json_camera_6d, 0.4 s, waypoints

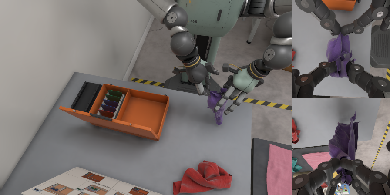R 238 -30 771, 53 60 60, 34 -80 50, 0, tips 0 -11 143, 23 77 145, 0 5 143, -23 86 142. L 297 -20 757, -32 41 85, 29 -81 50, 0, tips 0 10 143, 23 -87 141, 0 -6 144, -23 -77 145. Base. Camera 896, -9 -55 -83
{"right": {"position": [0.238, -0.030, 0.771], "rotation": [-0.778, 0.061, 0.625, 0.338, -0.797, 0.500], "gripper": 0.000, "thumb": [0.000, -0.011, 0.143], "index": [0.023, 0.077, 0.145], "middle": [0.000, 0.005, 0.143], "ring": [-0.023, 0.086, 0.142]}, "left": {"position": [0.297, -0.020, 0.757], "rotation": [-0.902, -0.410, -0.136, 0.294, -0.813, 0.503], "gripper": 0.000, "thumb": [0.000, 0.010, 0.143], "index": [0.023, -0.087, 0.141], "middle": [0.000, -0.006, 0.144], "ring": [-0.023, -0.077, 0.145]}, "base": [0.000, 0.000, 0.000]}

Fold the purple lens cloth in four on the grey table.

{"right": {"position": [0.236, -0.039, 0.760], "rotation": [-0.803, 0.048, 0.593, 0.324, -0.801, 0.504], "gripper": 0.000, "thumb": [0.000, 0.005, 0.135], "index": [0.023, 0.077, 0.145], "middle": [0.000, -0.016, 0.131], "ring": [-0.023, 0.089, 0.140]}, "left": {"position": [0.298, -0.027, 0.745], "rotation": [-0.883, -0.432, -0.183, 0.293, -0.814, 0.502], "gripper": 0.000, "thumb": [0.000, -0.008, 0.134], "index": [0.023, -0.089, 0.140], "middle": [0.000, 0.018, 0.130], "ring": [-0.023, -0.077, 0.145]}, "base": [0.000, 0.000, 0.000]}
